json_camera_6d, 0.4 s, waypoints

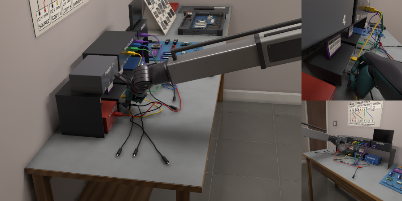R -102 18 1615, -44 76 47, 24 -41 88, 0, tips 14 38 105, 20 57 103, 7 32 69, -8 28 63, -17 31 56. Base. Camera 777, -4 -89 -46
{"arm": {"position": [-0.102, 0.018, 1.615], "rotation": [-0.866, -0.499, 0.002, 0.238, -0.410, 0.881], "gripper": 0.000, "thumb": [0.014, 0.038, 0.105], "index": [0.020, 0.057, 0.103], "middle": [0.007, 0.032, 0.069], "ring": [-0.008, 0.028, 0.063], "little": [-0.017, 0.031, 0.056]}, "base": [0.000, 0.000, 0.000]}

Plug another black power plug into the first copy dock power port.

{"arm": {"position": [-0.108, 0.020, 1.616], "rotation": [-0.868, -0.496, 0.000, 0.235, -0.411, 0.881], "gripper": 0.000, "thumb": [0.020, 0.059, 0.090], "index": [0.023, 0.040, 0.091], "middle": [0.007, 0.032, 0.070], "ring": [-0.008, 0.029, 0.063], "little": [-0.016, 0.031, 0.057]}, "base": [0.000, 0.000, 0.000]}
